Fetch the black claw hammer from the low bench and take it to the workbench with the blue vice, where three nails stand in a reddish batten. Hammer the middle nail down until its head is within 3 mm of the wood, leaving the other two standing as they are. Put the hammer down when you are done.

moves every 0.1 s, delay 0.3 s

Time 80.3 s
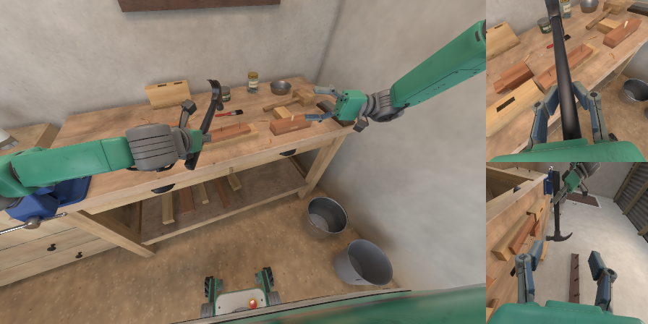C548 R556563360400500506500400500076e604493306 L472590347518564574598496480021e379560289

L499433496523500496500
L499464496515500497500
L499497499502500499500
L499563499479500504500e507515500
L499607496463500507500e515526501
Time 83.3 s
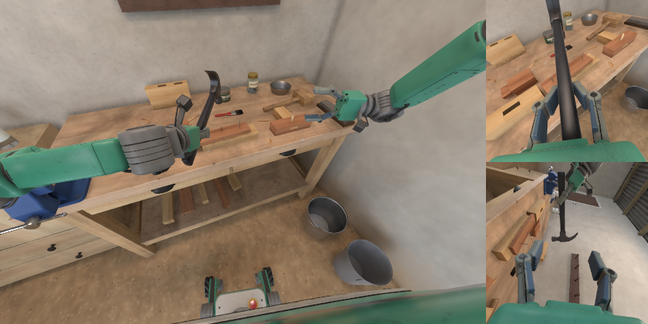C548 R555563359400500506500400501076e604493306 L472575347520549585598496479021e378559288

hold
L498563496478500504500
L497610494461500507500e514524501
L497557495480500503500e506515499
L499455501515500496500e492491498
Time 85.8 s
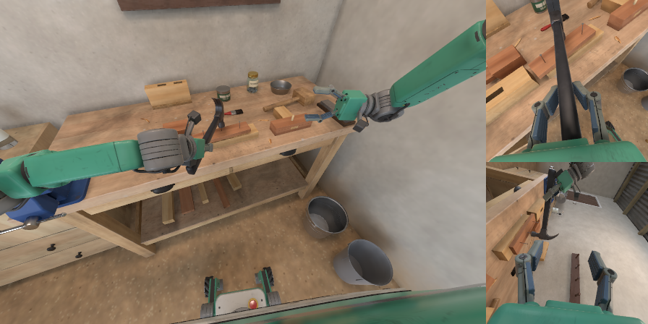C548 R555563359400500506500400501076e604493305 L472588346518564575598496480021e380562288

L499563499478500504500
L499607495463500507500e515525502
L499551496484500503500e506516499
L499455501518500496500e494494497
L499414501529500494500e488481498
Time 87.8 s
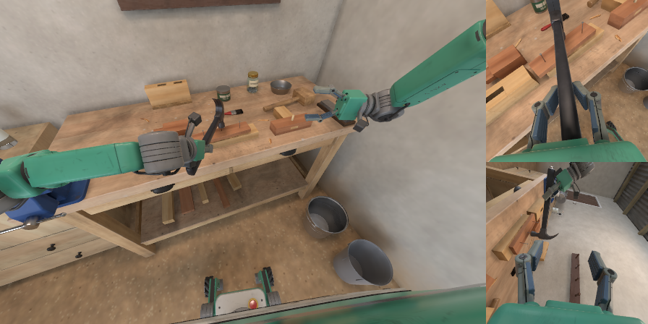C548 R555563359400500506500400501076e604493305 L471588346518564575598497479021e380561288

L499563499479500504500
L499606495463500507500e515524502
L498549496484499503500e507514500
L499454501518499496500e493494497
L499414501530500494500e488482498
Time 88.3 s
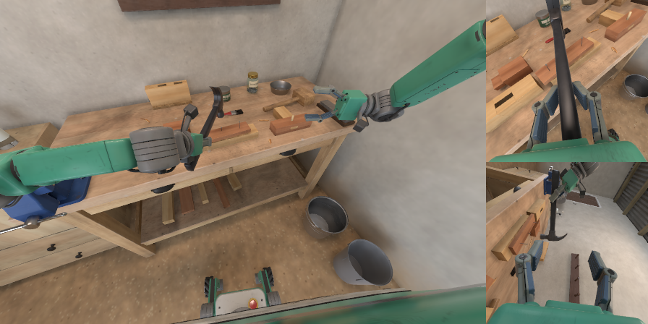C548 R555563360400500506500400501076e604493306 L472592346517567572598498479021e379559289

L500434497524500496500e492487499
L500464497515500497500e495497498
L499497499501501500500
L498563498478500504500
L498606496464500507500e515525502
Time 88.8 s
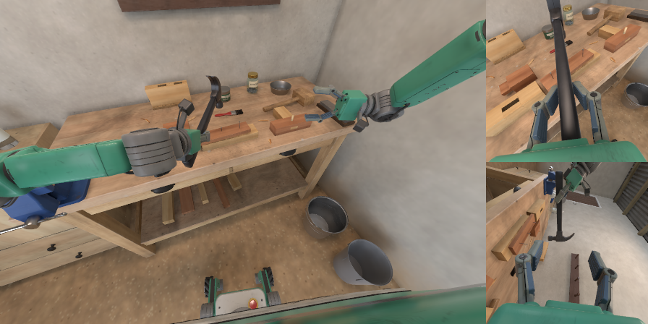C548 R555563359400500506500400501076e604493306 L472577346519550585598497480021e378559288

L499550496484499503500e507515500
L500454501518499496500e493492498
L500413500529500494500e488481498
L499434496524500496500
L499464498516500497500
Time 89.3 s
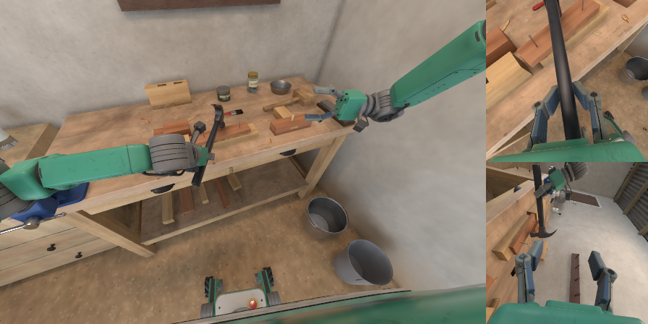C548 R556563359400500506500400501076e604493305 L471597346516570569598497480021e381564288

L499498500502500499500
L499562499478501504500
L499607495463500507500e515525502
L499554495483500503500e508516500
L499461500515499497500e494496498
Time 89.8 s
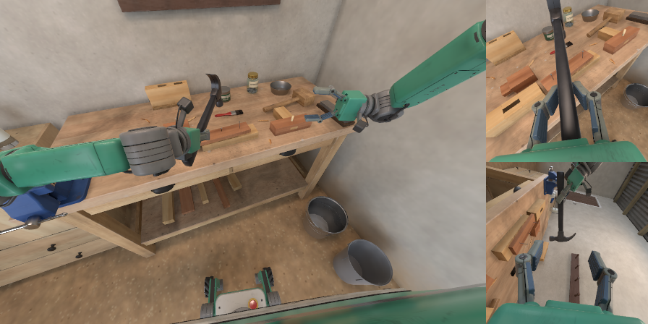C548 R556563359400500506500400501076e604494306 L472579346519554582598497479021e378558288

L499415500528500494500
L499430497524500495500
L500457498518500497500
L500484499507500499500
hold
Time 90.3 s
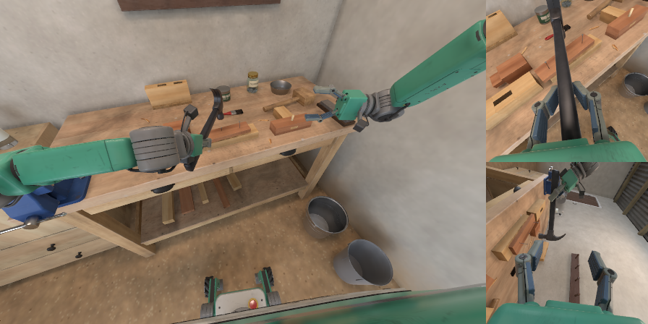C548 R555563359400500506500400501076e604493306 L471581346518557580598497480021e379559289

L499497500
hold
hold
L499565497480500504500e507519499
L498614495463500507500e515530500
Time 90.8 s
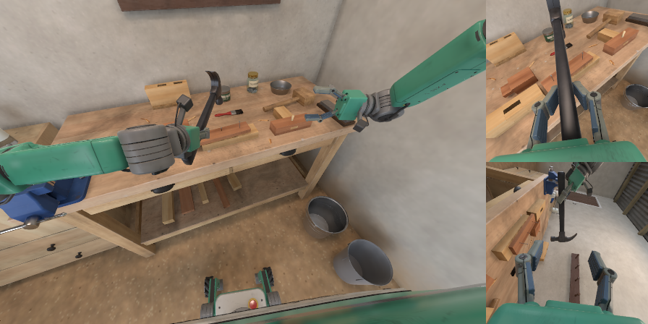C548 R556563359400500506500400501076e604493306 L472575346519550584598497479021e378557288

L498561496482499503500e507518499
L499456501516499496500e493492498
L500414499529500494500e490480499
L500434496523500496500e492487499
L499465497514500497500
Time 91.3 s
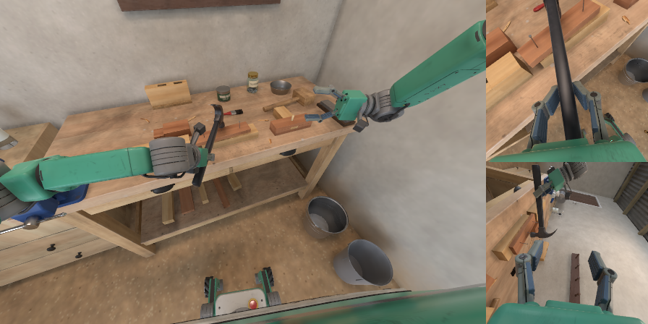C548 R556563359400500506500400501076e604493305 L471598346516569571598497481021e381564287

L499498500502500499500
L499563499479500504500
L499607495463500507500e515525502
L499549496484500503500e506514500
L499453501519500496500e493493497
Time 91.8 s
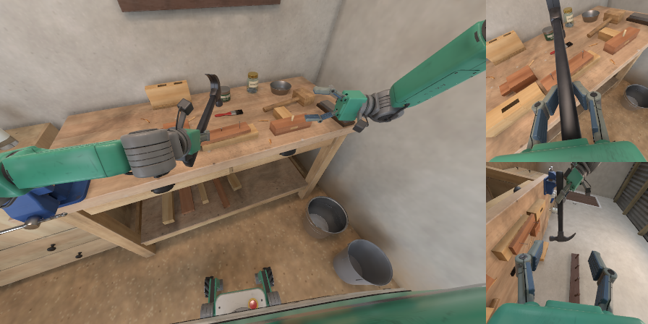C548 R556563359400500506500400501076e604493306 L472580346519553583598496480021e378558288

L499413500529500494500e488482498
L499434496523500496500
L499466497515500497500
L499497499502500500500
L499563499478500504500
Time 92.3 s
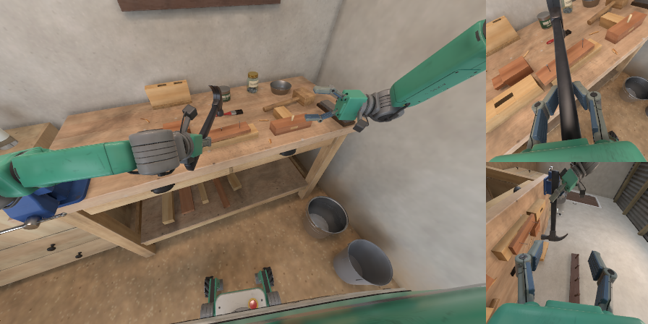C548 R555563359400500506500400501076e604493306 L471581346518554582598496480021e379559288

L499606496463500507500e516525502
L499550497484500503500
L499453501519500496500
L499414500530500494500
L500434496523500495500
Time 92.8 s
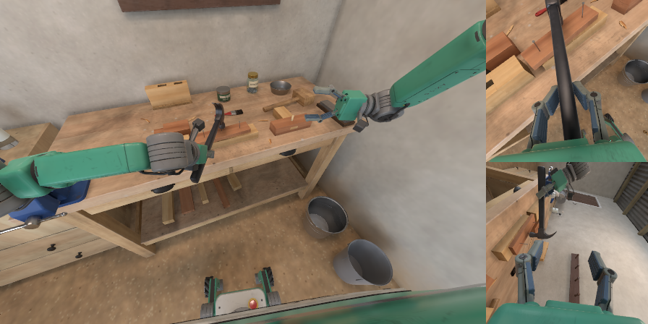C548 R556563360400500506500400501076e604494306 L471603346515575565598497481021e381562289

L500465497514500497500
L499497500502500500500e500504499
L498563499479500504500e508517500
L499607495463500507500e516527502
L499551496483500503500
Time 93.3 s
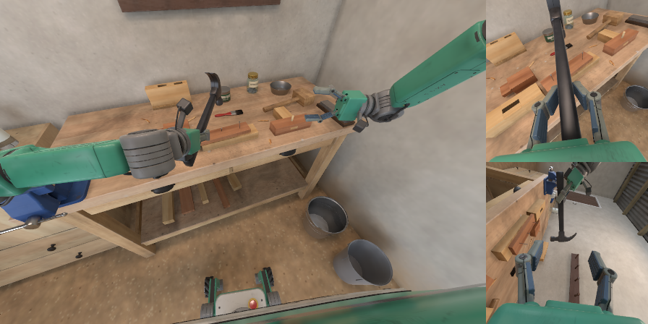C548 R556563359400500506500400501076e604493306 L472577346519549585598496480021e378557288

L500455501518500497500
L499414500530500494500
L499433496524500495500e493489498
L499463497515500497500
L500485499
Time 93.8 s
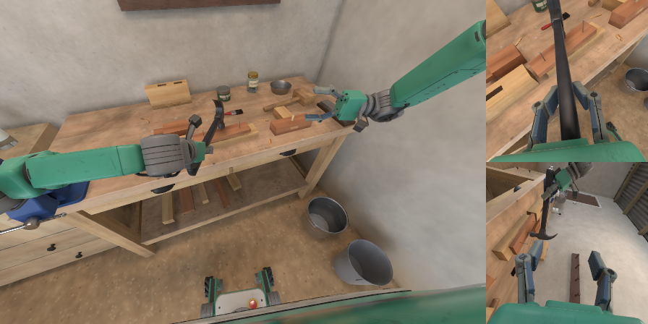C548 R556563359400500506500400501076e604493305 L471590346517563575598497480021e380561288

hold
L499496499504500499500
L499497498
hold
L499508498499500500500
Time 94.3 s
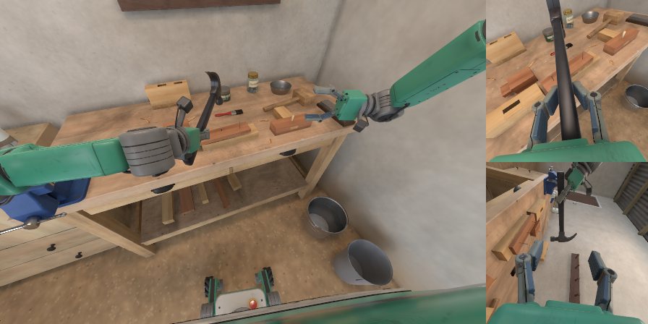C548 R556563359400500506500400501076e604493306 L472576346519550584598497480021e378557288

L499564496479499505500
L499608492464499508500e517526503
L499550494484499504500e509515501
L499454500519500497500e493494497
L499413500530500494500e488481498
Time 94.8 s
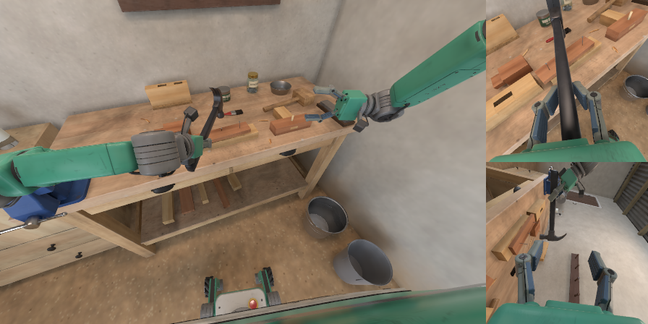C548 R556563360400500506500400501076e604493306 L471593346516567573598498480021e379559289

L499434496523500495500e494487499
L500464497514500497500e496495499
L500497500502501500500e501500500
L499562499479500504500e507515500
L498607495464500507500e515527501
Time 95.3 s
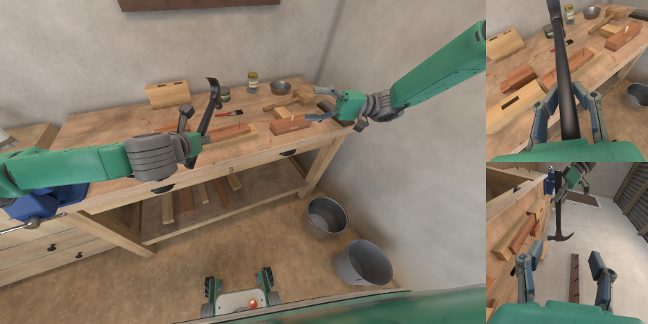C548 R555563359400500506500400501076e604493306 L471578345518550585598498481021e378558289

L498550496484500503500e507514500
L499453501518500496500e494491498
L500413501529500494500e489481499
L500434497523500496500
L499466497515500497500
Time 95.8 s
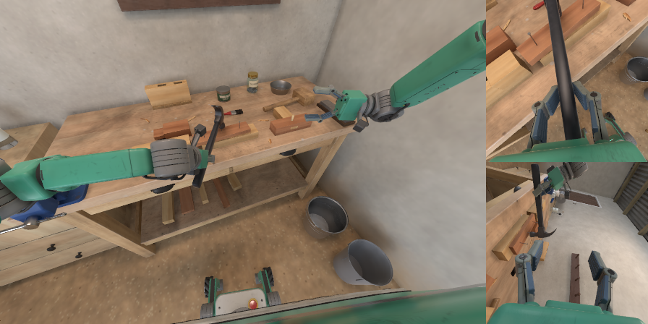C548 R556563359400500506500400501076e604493305 L471598345515569571598498481021e381564288

L499497499502500499500
L499563498479500504500
L499606495464500507500e515525502
L498550496484500503500e507515499
L499455501518499496500e493494497
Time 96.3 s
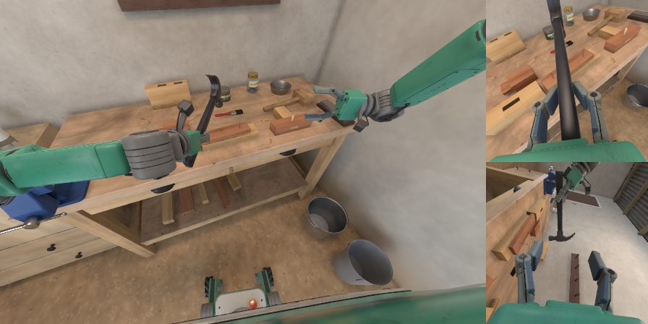C548 R556563360400500506500400501076e604493306 L472580345518553583598498480021e378557289

L499415501529500494500e488481498
L499434497523500496500e493487499
L499463497515500498500
L500496499502500500500
L500562499479500504500
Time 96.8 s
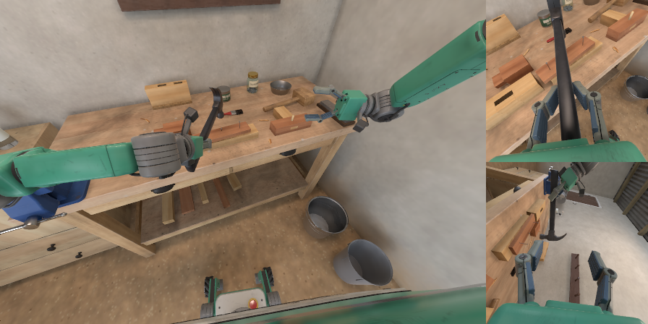C548 R555563359400500506500400501076e604493306 L471582346518554582598498481021e379559289

L499607496464500506500e514526501
L498555496482500503500e506516499
L498462500515500497500e493495497
L499416500528500495500e489481499
L499430496525500495500
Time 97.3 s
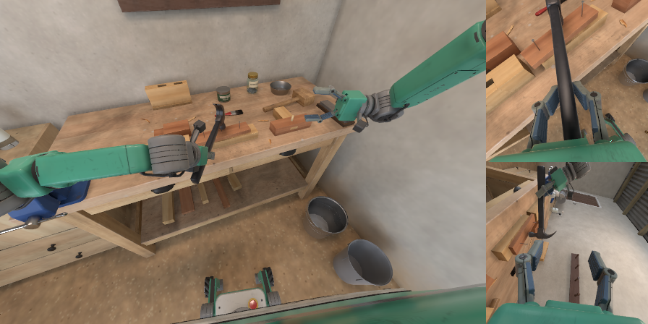C548 R556563360400500506500400501076e604494306 L472604345514575565598498481021e381562289

L500455499518500496500
L499483499507500499500
hold
hold
hold
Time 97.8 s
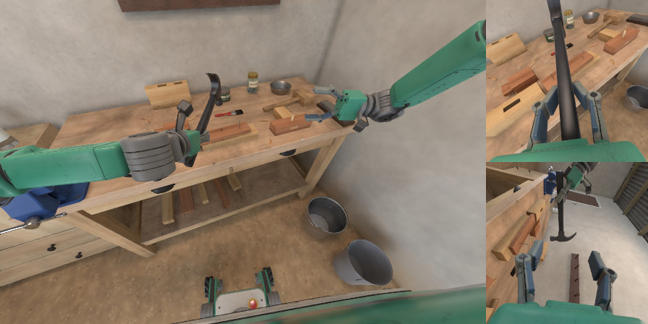C548 R555563359400500506500400501076e604493306 L472577345518549585598498480021e378557289

hold
L500564497480500503500
L500613495463500506500e515528501
L499560495481500503500e507518499
L498455501515500497500e494492498
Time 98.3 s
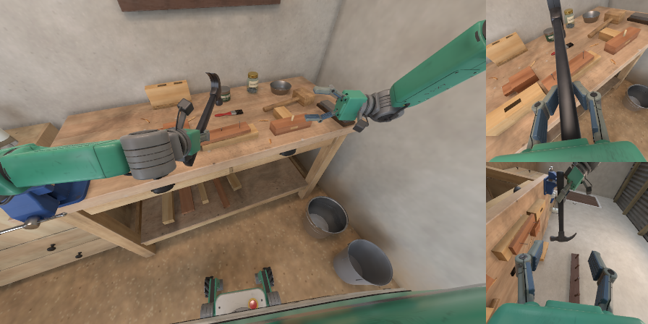C548 R556563359400500506500400501076e604493306 L472577345518550584598498480021e378557289

L498413501529499494500e488482498
L499434496524499495500
L499465496515500497500
L499498499501501500500
L499563500479501504500
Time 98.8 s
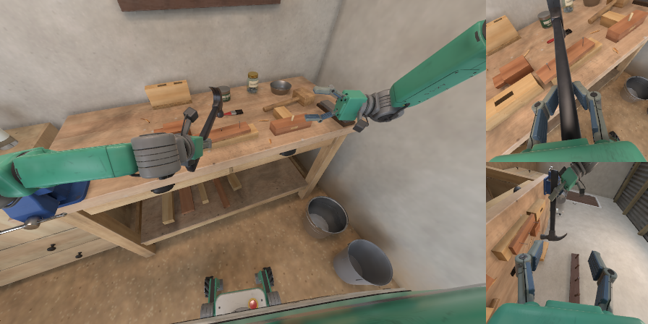C548 R555563359400500506500400501076e604493306 L471582345517553583598497481021e379559289

L499607496464500507500e516526502
L499549496484499503500e507516500
L499453500518499496500e495493498
L499414500529500494500e489482498
L499434497523500496500
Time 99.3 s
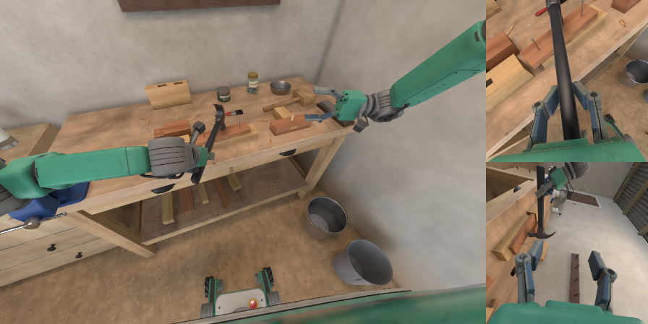C548 R556563360400500506500400501076e604493306 L472604345514574566598498481021e381562289

L500465497515500497500
L499497499502500500500
L499563499479500504500
L499607496463500507500e515525502
L499555496483500503500
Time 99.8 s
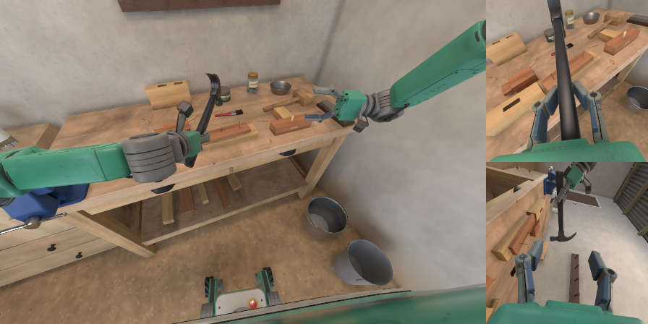C548 R555563359400500506500400501076e604493306 L472577345518549586598497481021e378558288

L499461500516500497500
L499416500529500494500
L499430497524500495500
L500458498517500497500e496497498
L499494499503500500500
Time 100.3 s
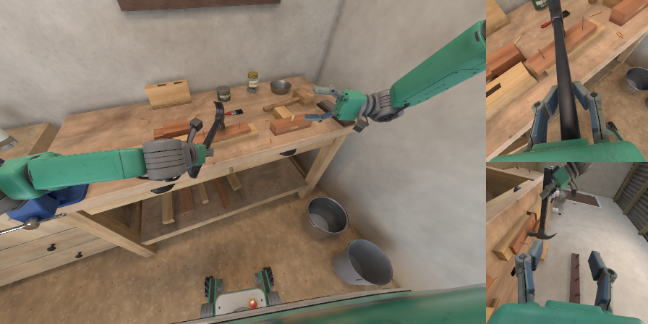C548 R555563359400500506500400501076e604493305 L471592345516563576598498481021e380561288

L499563499479500504500
L499608496463500507500e515526502
L499556496481500503500
L499464500514499497500
L499417500528500494500
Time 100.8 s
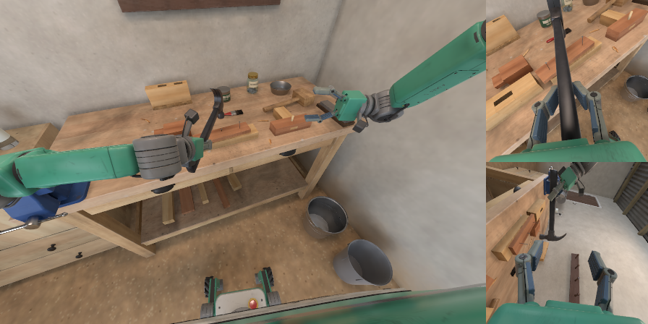C548 R556563360400500506500400501076e604494306 L472594345516566573598498480021e379559289

L499427497526500495500
L499453499520500496500e494496497
L499482499e499501499
Le500503499
hold
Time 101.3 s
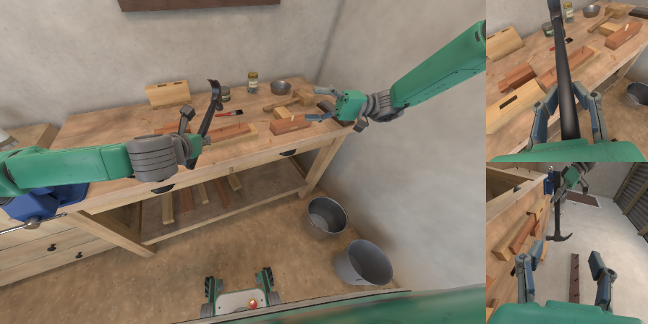C548 R555563359400500506500400501076e604493306 L472578345518549585598497481021e378557289

hold
hold
hold
L499564496479500504500
L498612493462500508500e515526502
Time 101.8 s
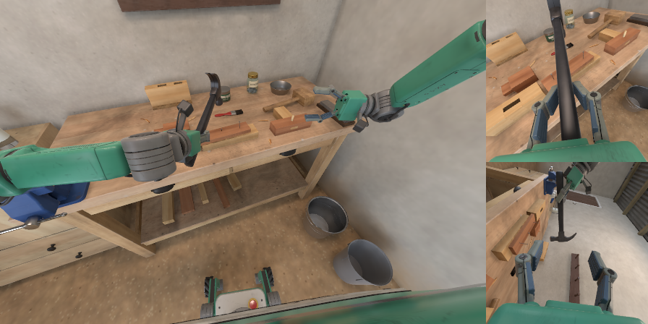C548 R555563359400500506500400501076e604493306 L472577345518549585598497481021e378557288

L498559495481500504500e507516500
L499455501516500497500e493492498
L500413500529500494500e487481498
L499433496523500495500e492487498
L499464497515500497500
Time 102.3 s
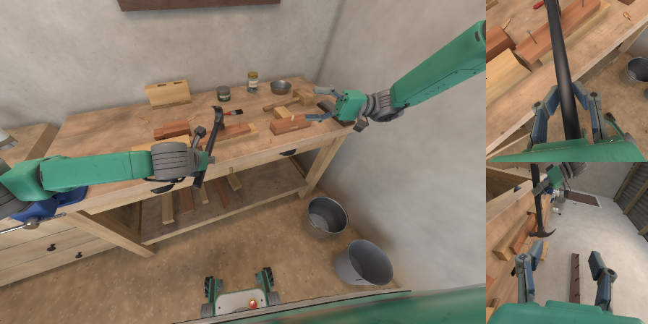C548 R556563359400500506500400501076e604493305 L471599344515569571598498481021e381563288

L499496500502500500500
L499562499479500504500
L499606495464500507500e514525502
L498549496485500503500e505515499
L499453501519500496500e493493497
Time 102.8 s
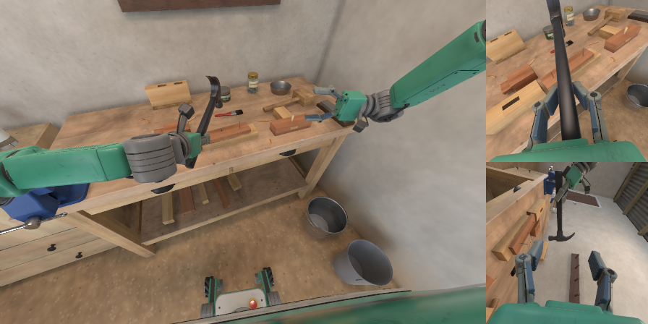C548 R556563359400500506500400501076e604494306 L472581345518553583598498480021e378557288

L500414500529500494500e488481498
L500433497523500496500e492488499
L500465497515500497500e496497498
L499496500502500500500
L499563499479500504500
